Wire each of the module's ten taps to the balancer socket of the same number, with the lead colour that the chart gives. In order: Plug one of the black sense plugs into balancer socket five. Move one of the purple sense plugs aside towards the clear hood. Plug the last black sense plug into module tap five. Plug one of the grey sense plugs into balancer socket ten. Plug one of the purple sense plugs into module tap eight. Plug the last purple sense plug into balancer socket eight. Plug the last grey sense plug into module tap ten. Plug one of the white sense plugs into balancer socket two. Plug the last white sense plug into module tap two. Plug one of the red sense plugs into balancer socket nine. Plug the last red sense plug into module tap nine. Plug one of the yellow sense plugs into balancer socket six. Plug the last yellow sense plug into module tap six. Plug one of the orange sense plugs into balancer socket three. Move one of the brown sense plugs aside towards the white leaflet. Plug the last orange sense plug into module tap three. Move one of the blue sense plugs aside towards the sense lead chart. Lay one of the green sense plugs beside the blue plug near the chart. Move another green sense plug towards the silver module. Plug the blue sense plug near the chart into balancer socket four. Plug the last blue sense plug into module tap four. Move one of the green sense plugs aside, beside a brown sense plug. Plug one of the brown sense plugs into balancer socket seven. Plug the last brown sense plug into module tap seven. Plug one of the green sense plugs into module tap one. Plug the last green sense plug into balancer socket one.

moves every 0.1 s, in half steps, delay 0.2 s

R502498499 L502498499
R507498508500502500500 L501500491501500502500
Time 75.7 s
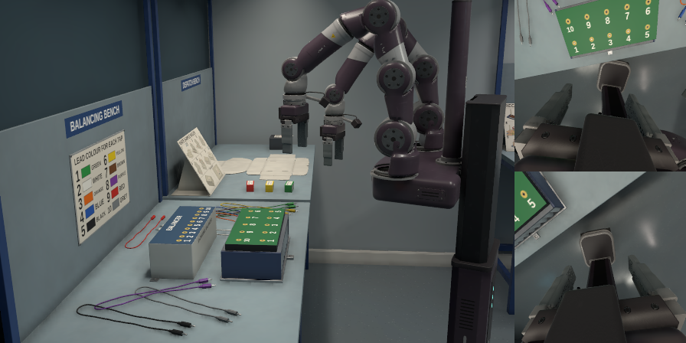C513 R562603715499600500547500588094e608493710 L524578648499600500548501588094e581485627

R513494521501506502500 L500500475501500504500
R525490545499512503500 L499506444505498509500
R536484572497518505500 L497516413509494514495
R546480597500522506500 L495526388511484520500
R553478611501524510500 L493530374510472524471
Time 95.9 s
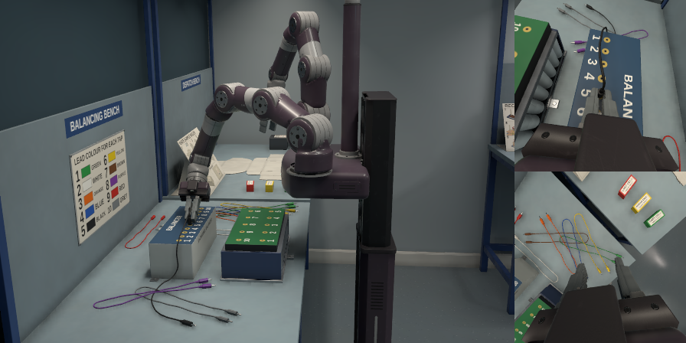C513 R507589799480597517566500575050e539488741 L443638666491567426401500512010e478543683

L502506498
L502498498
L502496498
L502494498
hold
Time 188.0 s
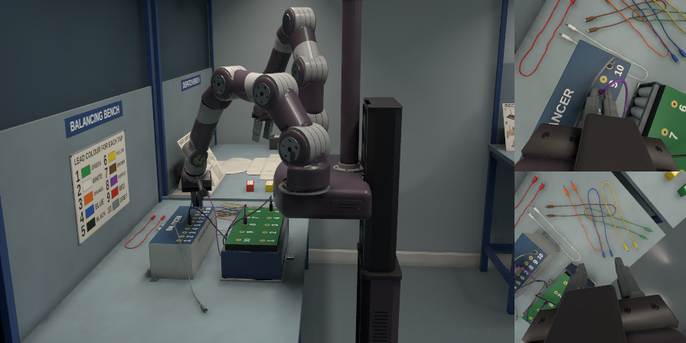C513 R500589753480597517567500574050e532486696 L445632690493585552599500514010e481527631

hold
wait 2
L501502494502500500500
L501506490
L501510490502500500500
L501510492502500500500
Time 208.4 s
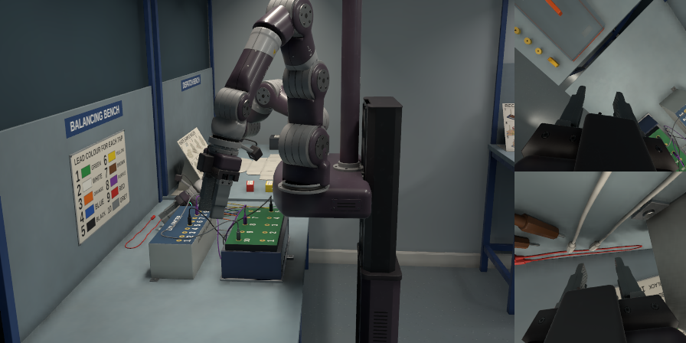C513 R409657728421554471534500406051e487570721 L473587528477597488453500588050e518485576

R502498498
hold
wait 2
R500504500500502500479
R500512500
R500524500500506500500
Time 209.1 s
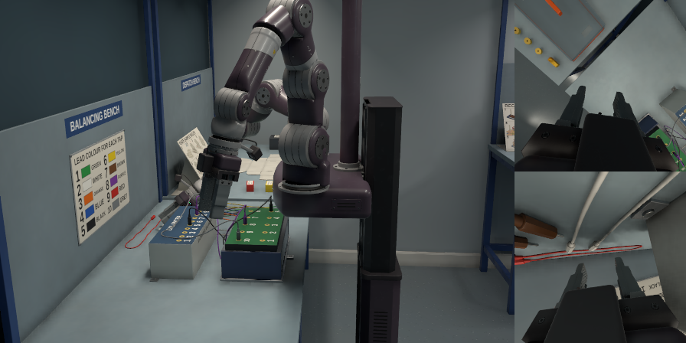C513 R408657727421554471534500406051e487570720 L472587528477597488453500588050e518485576

R500534500500508500500
R500532500
R502522500
R502512500
R504508500
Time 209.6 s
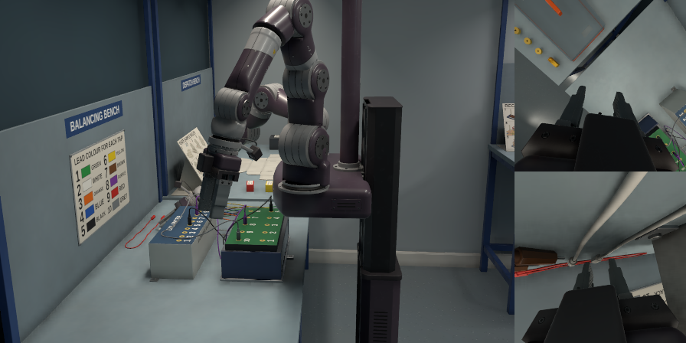C513 R408664728420555474530499405030e487576719 L472587528477597488453500588050e518485576

hold
hold
hold
R502504500500502498471
hold
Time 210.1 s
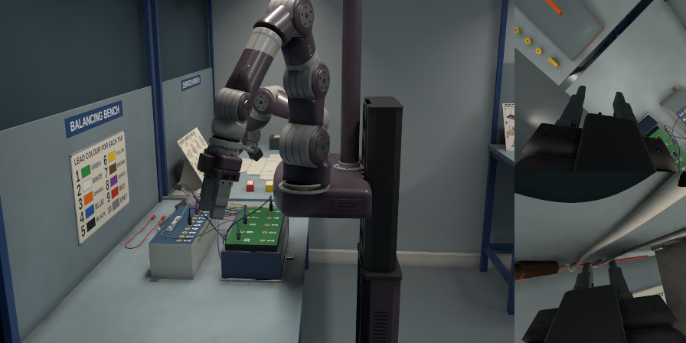C513 R408665728420554475530500405029e487578719 L473587528477597488453500588050e518485576

R504504498500500498500
hold
hold
hold
R503496496
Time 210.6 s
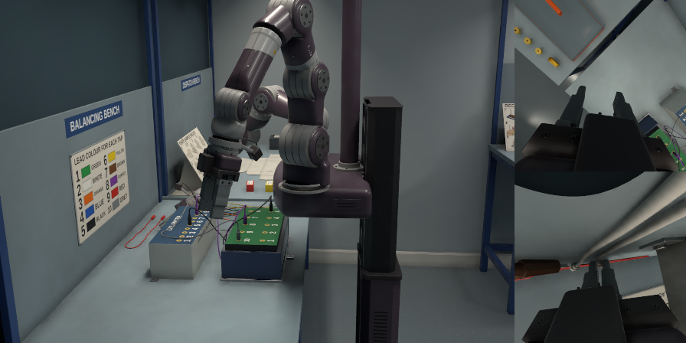C513 R408665728420554476529500404010e487578719 L473587528477597488453500588050e518485576

R503480496498500498500
R500440500494506497500
R500404502487514495500
R500376502477522493500
R504364502469530490500
R518362502462536486500
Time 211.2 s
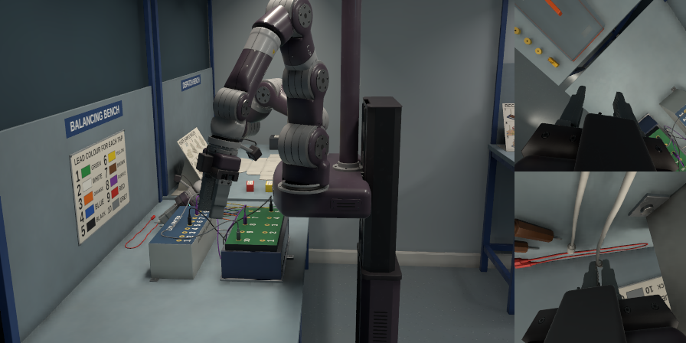C513 R408655728420555478524496403010e487567719 L472587528477597488453500588050e518485576

R542374497460540485500
R579408490456544483500
R611444485452546484500
R631476480449548482500
R635496480449550482500
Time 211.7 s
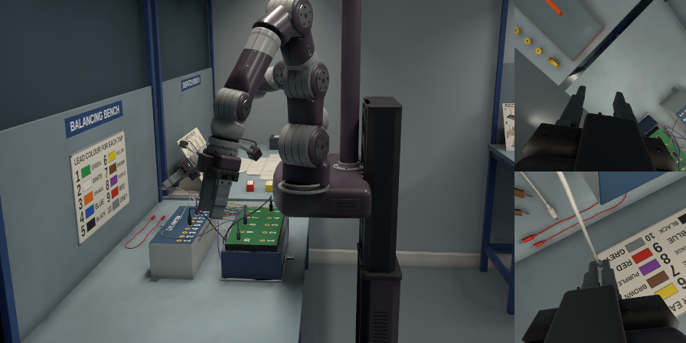C513 R416624728420558486489464408010e496534713 L472587528477597488453500588050e518485576

R635504480449550480500
R634506476447552480500
R626508459445552480500
R611508438445554480500e520460500 Le500502500
R578508408445554478500e487462490 Le500504500
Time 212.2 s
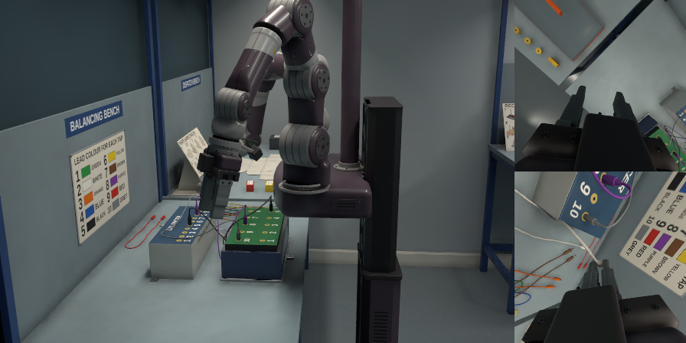C513 R451622723425566494447435446010e512519709 L473587528477597488453500588050e518485576

R542506384445554478500e459470465 Le500504500
R515508369447552478500e449480432 Le500504502
R500506365449552480500
R494506364449552482500
R492504364449550482500
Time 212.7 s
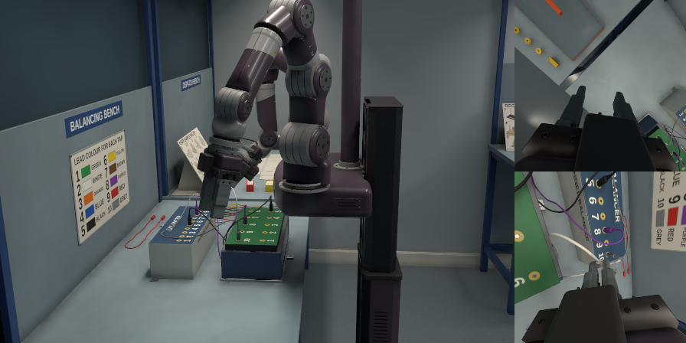C513 R468623703434575494425434505010e509511701 L473587528477597488453500588050e518486576

R486502363450548484500
R474496364452546484500
R450488373454544485500
R426482386456542485500
R402488407460538487500
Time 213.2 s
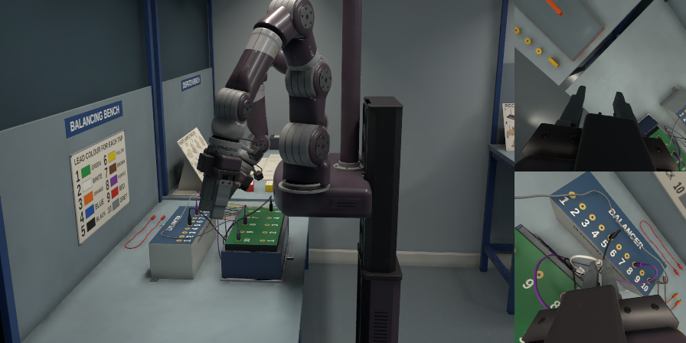C513 R464625668442581489433461563010e502509673 L473587528477597488453500588050e519486577

R394500426464532488500
R420522453473524491500
R457540477483516496500
R485538494492508499500
R500526498
